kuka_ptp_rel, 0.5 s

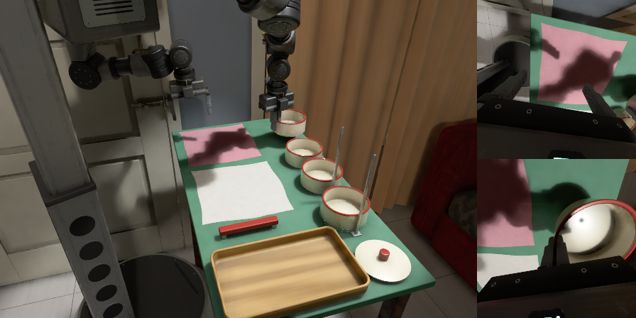R joints 67 -2 -115 47 -57 -1 61, 551 -81 78, 0 0 -100, 99 -14 0, 3. L joints -2 10 -42 114 13 -102 95, 332 105 121, 9 0 -100, 90 -42 8, 110. Torso joints 945. Base. Camera -169 -852 625, 49 68 -54, 80 -60 -1

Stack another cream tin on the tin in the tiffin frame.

R: PTP_REL {A1 8.97, A2 14.63, A3 7.01, A4 29.01, A5 -9.49, A6 -6.03, A7 14.00}
R: GRIP(0.0)
L: PTP_REL {A1 0.14, A2 -0.04, A3 -0.13, A4 -0.06, A5 -0.03, A6 -0.11, A7 0.14}
